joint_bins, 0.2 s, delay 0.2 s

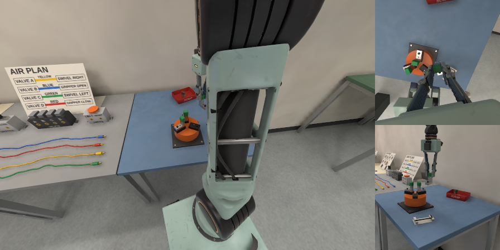R joints -14 11 -35 95 7 75 -40, 456 -128 1042, 1 0 -100, 30 -95 1, 23. Torso joints 255. Base. Camera -5 109 1390, 64 -22 -74, -33 -94 0

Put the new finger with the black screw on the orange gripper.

121 114 137 143 120 125 109 0 128 128 128 128
